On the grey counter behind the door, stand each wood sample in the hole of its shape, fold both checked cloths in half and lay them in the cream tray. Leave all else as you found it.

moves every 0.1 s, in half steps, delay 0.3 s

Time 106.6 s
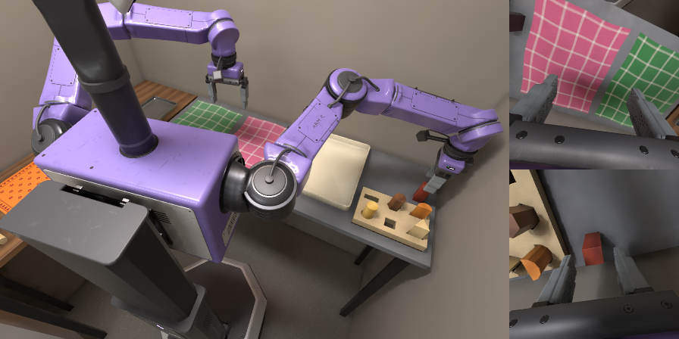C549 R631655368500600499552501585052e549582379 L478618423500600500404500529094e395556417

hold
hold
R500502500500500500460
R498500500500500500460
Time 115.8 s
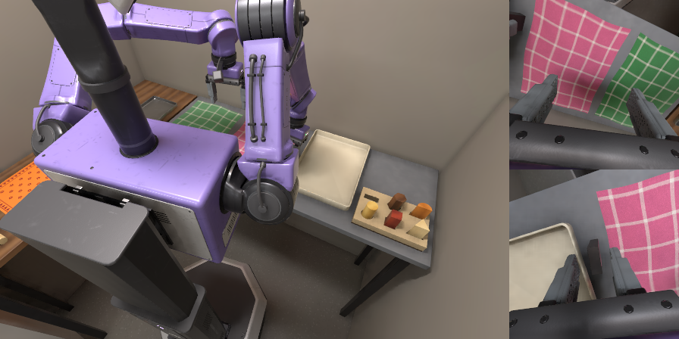C549 R524656397488598483418500557042e506536360 L478618423500600500404500529094e395556417

R500506498
R500502500502500500460
R500500500502500500460
R500500500500500500472
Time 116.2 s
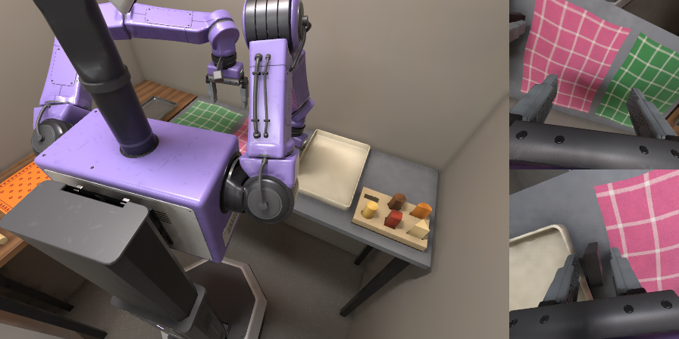C549 R524663397488598483419500558042e508539365 L478618423500600500404500529094e395556417

hold
hold
hold
R500474500
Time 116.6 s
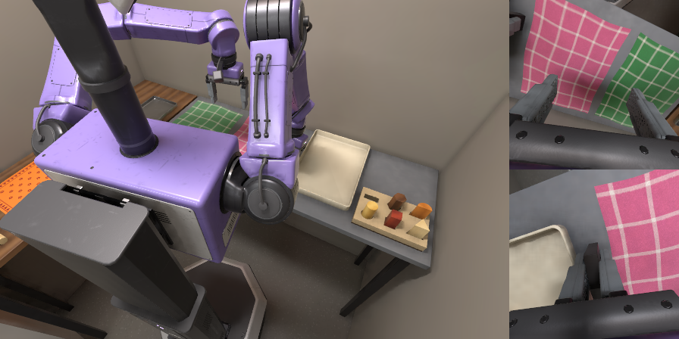C549 R524663396487598484419499558018e509539365 L478618423500600500404500529094e395556417

R504444499500498500500
R518406492500486500500
R542388478500470500500
R581404456500440500500e515460423
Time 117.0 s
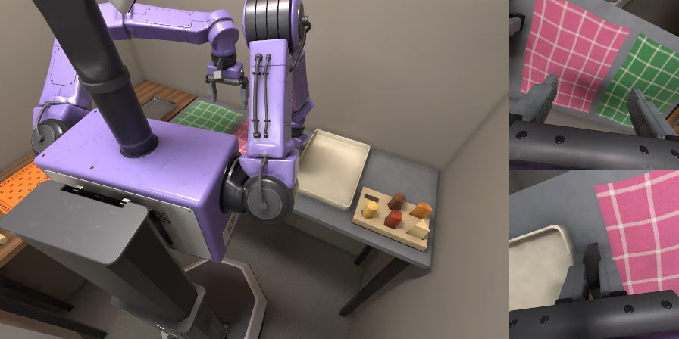C549 R524663397488598483419500558018e508539365 L478618423500600500404500529094e395556417

R620436436500414500500e542470438
R650468420498392500500e565482447
R666486415496382499500
R670496414497378497500
